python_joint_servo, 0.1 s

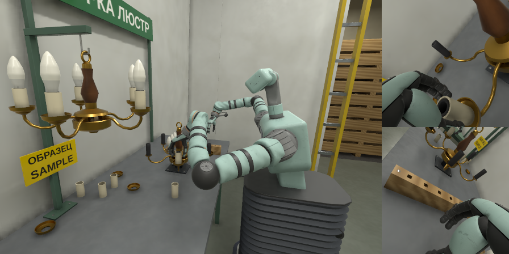R joints 75 110 -72 97 161 -70 -50, 462 -440 121, 0 0 -100, 50 87 0, 46, tips 13 10 105, 20 68 105, 5 68 106. L joints 71 55 -33 123 101 -132 110, 520 163 154, 0 4 -100, -100 3 0, 39, tips 12 -14 105, 20 -64 106, 5 -65 106. Torso joints 155. Base. Camera 246 972 498, 25 -94 -24, -96 -26 2
right.servo_j([1.304, 1.925, -1.263, 1.692, 2.816, -1.214, -0.876])
right.gripper.move(0.046)
right.move_thumb(0.013, 0.010, 0.105)
right.move_index(0.020, 0.068, 0.105)
right.move_middle(0.005, 0.068, 0.106)
left.servo_j([1.244, 0.958, -0.571, 2.153, 1.763, -2.305, 1.923])
left.gripper.move(0.039)
left.move_thumb(0.012, -0.014, 0.105)
left.move_index(0.020, -0.064, 0.106)
left.move_middle(0.005, -0.065, 0.106)
torso.move(0.155)
base.move(0.000, 0.000, 0.000)

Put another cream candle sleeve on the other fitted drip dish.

right.move_thumb(0.012, 0.009, 0.105)
right.move_middle(0.005, 0.069, 0.106)
left.gripper.move(0.042)
left.move_thumb(0.013, -0.012, 0.105)
left.move_index(0.020, -0.066, 0.106)
left.move_middle(0.005, -0.067, 0.106)
